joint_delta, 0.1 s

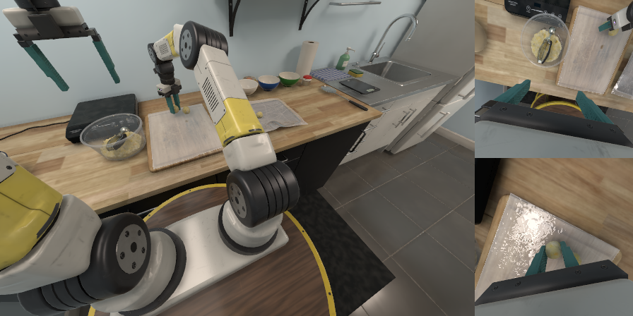R joints -4 56 14 55 -20 69 -21, 772 -44 50, 5 4 -100, 63 -78 0, 32. L joints -11 5 -2 91 -9 86 10, 501 148 323, 0 0 -100, 0 -100 0, 110. Camera -62 -32 496, 62 -28 -73, -41 -91 0

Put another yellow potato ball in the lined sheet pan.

R497487502485504527496499
